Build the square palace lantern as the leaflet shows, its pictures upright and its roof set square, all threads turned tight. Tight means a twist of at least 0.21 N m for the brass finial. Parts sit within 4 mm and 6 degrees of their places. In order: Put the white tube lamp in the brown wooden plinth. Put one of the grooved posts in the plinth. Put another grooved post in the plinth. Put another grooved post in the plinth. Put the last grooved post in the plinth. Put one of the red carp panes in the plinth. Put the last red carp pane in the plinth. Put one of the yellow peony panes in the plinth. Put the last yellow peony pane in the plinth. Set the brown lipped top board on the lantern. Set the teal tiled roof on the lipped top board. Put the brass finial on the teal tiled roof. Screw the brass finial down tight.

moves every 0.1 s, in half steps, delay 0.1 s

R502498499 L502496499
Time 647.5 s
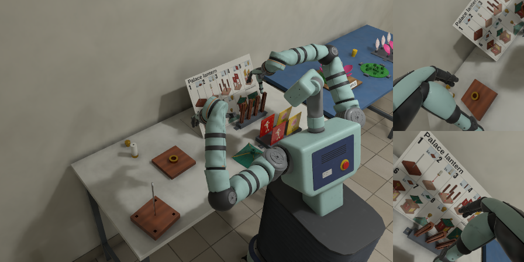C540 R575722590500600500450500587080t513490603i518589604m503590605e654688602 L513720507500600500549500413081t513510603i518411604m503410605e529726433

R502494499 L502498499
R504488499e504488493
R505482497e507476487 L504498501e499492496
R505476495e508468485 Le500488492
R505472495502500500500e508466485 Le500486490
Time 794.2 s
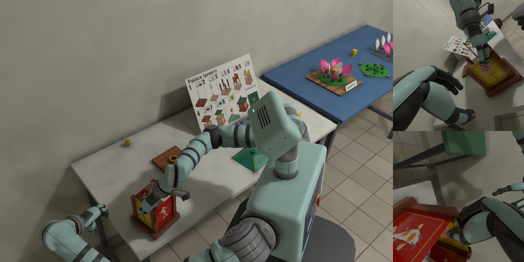C540 R463756445473586544432516429000t513532605i519545603m504545602e524725506 L429744422514594531461534414040t513487604i518435605m504434605e472737361

Rt500499500i500502500m500502500
Rt500498499i500503500m500503500
Ri500503500m500503500
Rt500497500m500502501
Rt500496500i500502501m500502502
Ri499502502m499503503
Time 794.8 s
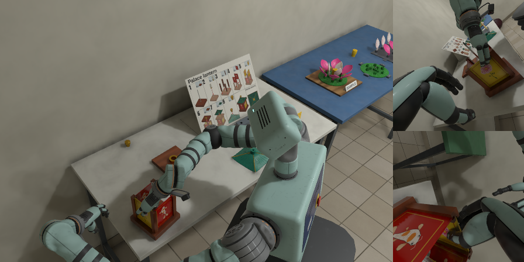C540 R463756445473586544432516429006t513530604i519549603m504548602e524725506 L429744422514594531461534414040t513487604i518435605m504434605e472737361

Rt500497500i499503501m499503502
Ri499502501
Rm500502501
hold
Re503514495
Re507532487
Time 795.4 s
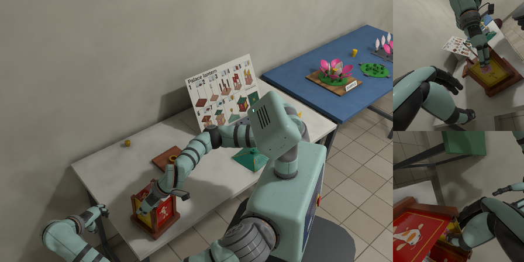C540 R463756445473586544432516429013t513526604i518552605m504552605e524725506 L429744422514594531461534414040t513487604i518435605m504434605e472737361

Rt500498500i500502500m500502500e510540482
R508484494t500496500i500504500m500504500
R513466487
R517444481
R517420479e476446488
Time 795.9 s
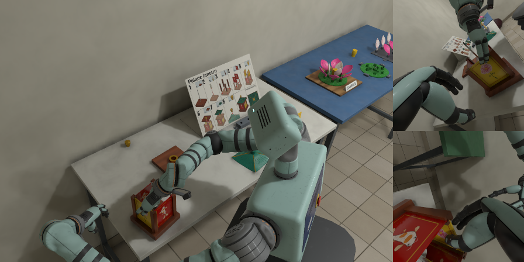C540 R464753443473586544432516429019t513523604i518555605m504556605e525729503 L429744422514594531461534414040t513487604i518435605m504434605e473737361

R525406500499504498500e478416513
R536400531495512495500e491408539
R549410563491520494500
R558430587489524493500
R560444602488526491500
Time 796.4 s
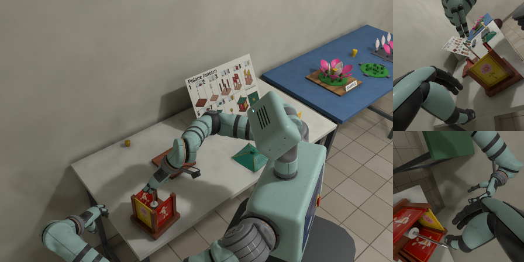C540 R472730447479588543427515434021t513522604i518556605m504556605e523710510 L429744422514594531461534414040t513487604i518435605m504434605e472737361

R559454606486528491500
R559458608486530491500e563466591
R561460609486530491500e574470587
R563460609485530492500e585472584
R563460609485528492500e593478577
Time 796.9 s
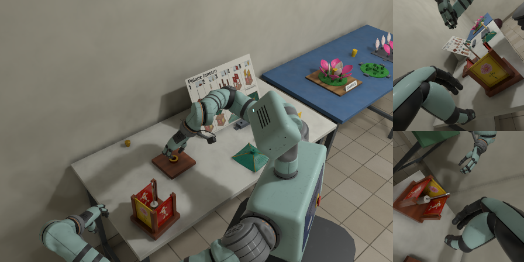C540 R490716478496594533412512455021t513522604i518556605m504556605e539699535 L429744422514594531461534414040t513487604i518435605m504434605e473737360

R565462610485528494500
R567466608485530494500
R570470607485530494500e621488553
R574472606484530496500e626494540
R579476603484530498500e639492528
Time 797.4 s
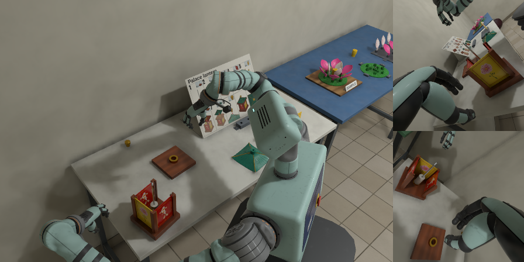C540 R509708507506598517403509478021t513522604i518556605m504556605e569694554 L429744422514594531461534414040t513487604i518435605m504434605e472737360

R584482600484530498500e649492512
R580490589484528498500e640494500
R573494575488526499500e623488485
R567496565490522500500e601498480
R569498563490522500500e570544490
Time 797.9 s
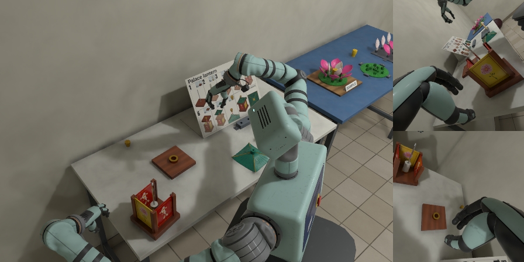C540 R529704530507600501400507502021t513522604i518556605m504556605e608691555 L430744422514594531461534414040t513487604i518435605m504434605e472737361

R579504568487524501500e555578494
R588508572485526501500e554584488
R602510575485528501500
R608516573487530503500
R612522567487530503500
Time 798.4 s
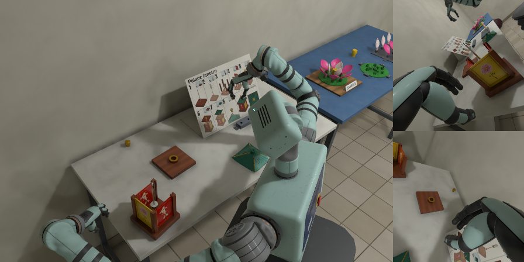C540 R553707548501599486403505525021t513522604i518556605m504556605e625711551 L429744422514594531461534414040t513487604i518435605m504434605e472737361

R613526563487528503500
R612530559486528505500
R612534555486528505500e573532441
R615536554488528506500
R617536552488528506500e557522441
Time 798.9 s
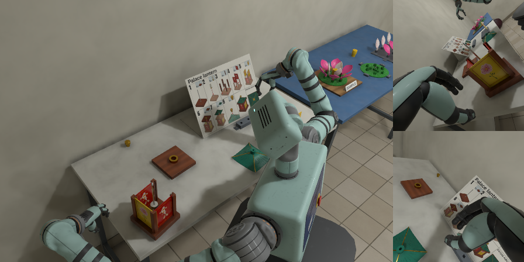C540 R583715564488596474413503549021t513522604i518556605m504556605e643728538 L430744422514594531461534414040t513487604i518435605m504434605e472737361

R615536552488526507500
R616538550490526508500
R616542550491528510500
R612548549491526510500e517516469
R606560545492524508500e507520477
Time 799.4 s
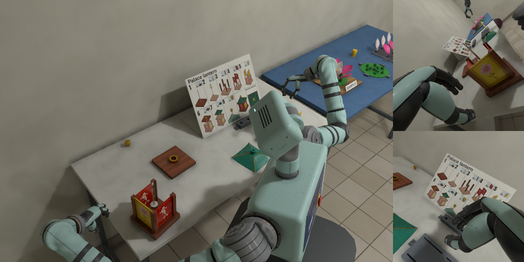C540 R610725577473591469426500567021t513522604i518556605m504556605e654734524 L430744422514594531461534414040t513487604i518435605m504434605e472737361

R588576535494522507500e491536486
R557598521497514503500e474556488
R530604511498508500500e463562489
R512590503e463554491
R504570499e469542493
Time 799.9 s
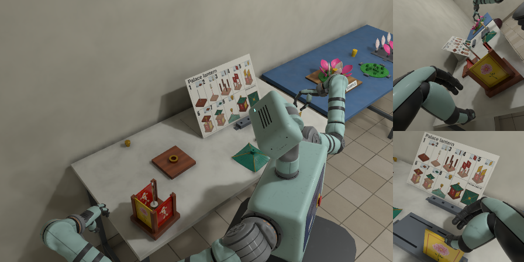C540 R629750585462587469437500578021t513522604i518556605m504556605e650746520 L430744422514594531461534414040t513487604i518435605m504434605e472737361

R502552499e475532494
R500534498e482520498
Re490508500
hold
R503498497
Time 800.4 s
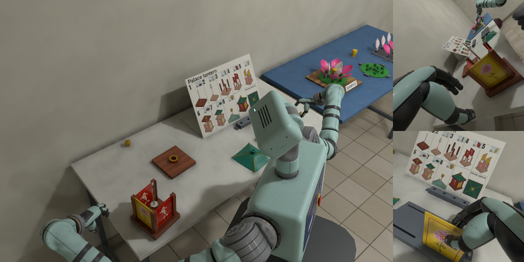C540 R629761585462587469437500578021t513522604i518556605m504556605e644753519 L430744422514594531461534414040t513487604i518435605m504434605e472737361

hold
Rt499501501i501498500m499498500
R500496498t499503500i501496499m500495498
Ri501496499
Rt500505500i500496499m500495498
Ri500497499m500496499
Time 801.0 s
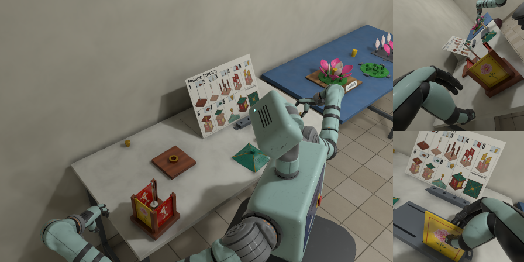C540 R630761585463588469437500578015t512524604i518553605m504552604e644753519 L430744422514594531461534414040t513487604i518435605m504434605e472737361

Rt501504500i500497499
Rt501505500i500497500m500497499
Rt501505499m500496499
Rt501506499i499497500
Rt501506499i499496499m500497499
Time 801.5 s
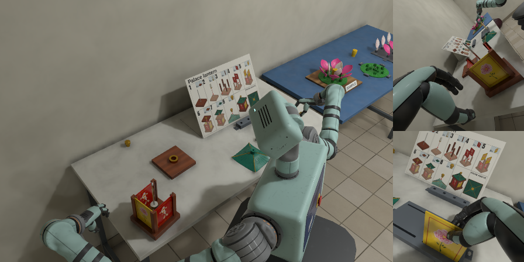C540 R630761585463588469437500578004t513531604i518549604m503547602e644753519 L430744422514594531461534414040t513487604i518435605m504434605e472737361

Rt501505499i499496498m500496498
Rt500506498i500495498
Rt500508497
Rm501496497
Ri500496498
R499496496m501496498
hold
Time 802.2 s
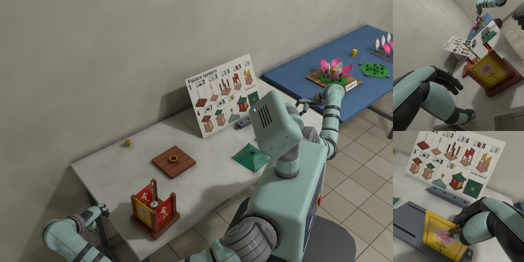C540 R630761585463588469437500578000t514534604i518545603m504545601e644753519 L430744422514594531461534414040t513487604i518435605m504434605e472737361

hold
hold
R500484498
R500468498
R500456498
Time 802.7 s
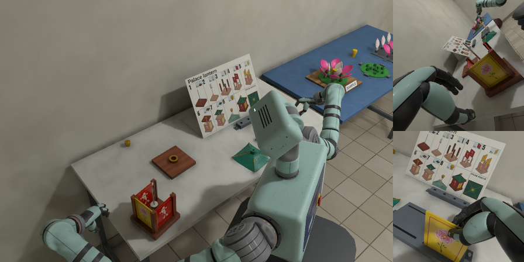C540 R629759585463588469437500578000t514534604i518545603m504545601e645753518 L430744422514594531461534414040t513487604i518435605m504434605e472737361

R502450499
R503448497e517474508
R500450498
R500470498
hold
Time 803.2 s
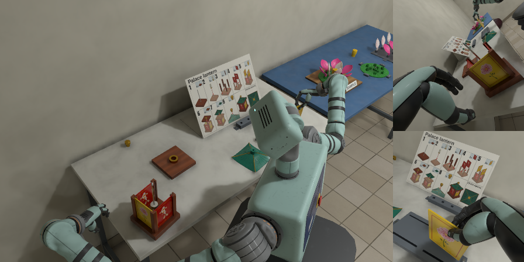C540 R629746585463588470437501578000t514534604i518545603m504544601e650745520 L430744422514594531461534414040t513487604i518435605m504434605e472737361

hold
hold
R482492488500494502500
R458488476500486500500
R429484463500478500500
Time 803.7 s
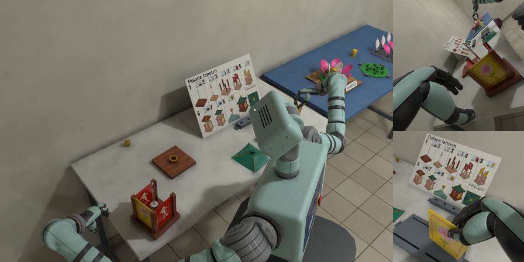C540 R626746583463587468435500576000t514534604i518545603m504544601e651745519 L430744422514594531461534414040t513487604i518435605m504434605e472737361

R405478451498470500500e496506501
R392476444498466500500e489504510
R388476443498466501500e486500517
R388474441498464501500e482496525
R389476439498464501500e474496533
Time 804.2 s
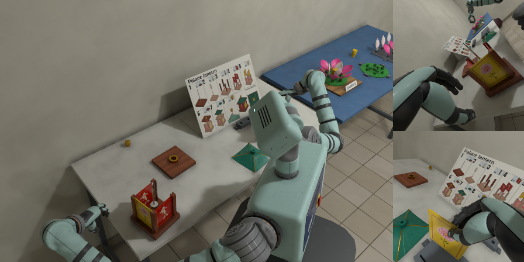C540 R599741570476588458416502554000t514534604i518545603m504544601e649745521 L430744422514594531461534414040t513487604i518435605m504434605e472737361

R389476439498466501500e466494539
R389476439498466501500e459492546
R389474437498464501500e451488552
R392474436500464502500e442486554
R393474432500466502500e432486554
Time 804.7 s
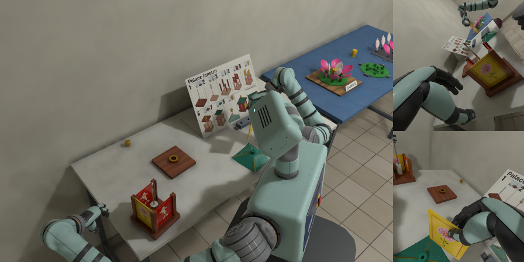C540 R569735553492587451403504523000t514534604i518545603m504544601e640743532 L430744422514594531461534414040t513487604i518435605m504434605e472737361

R396474428498466501500e422482554
R398474425498466501500e414480552
R399474423500466502500e404478550
R401476421500466502500e393478543
R402474418500466502500e383478534
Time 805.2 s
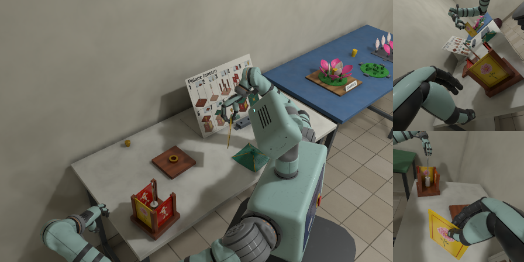C540 R541730534510586451401505490000t514534604i518545603m504544601e619736547 L430744422514594531461534414040t513487604i518435605m504434605e472737361

R405474414500466502500e373480524
R407474413498466501500e366484510
R410474411498466501500e362486494
R411474407500466502500e359486481
R413476406500468500500e360484467
